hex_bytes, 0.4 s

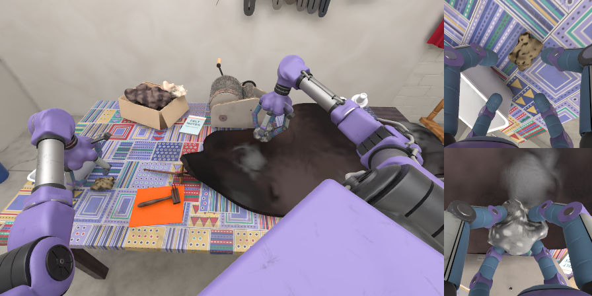R 191 584 698, -20 98 -8, -84 -13 52, 49, tips 0 -35 180, 34 0 179, 0 34 179, -33 0 180. L -510 623 510, -13 97 21, 97 16 -16, 89, tips 0 57 178, 52 0 178, 0 -51 178, -51 0 178. Camera 1532, 0 71 71, 100 0 0

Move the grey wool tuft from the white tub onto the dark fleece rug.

5AC56A8F392E741856D2A8008008008008008008008008008008008007FC7FE8088077FA8068398007F27FF80F8008018007F28017F3800801
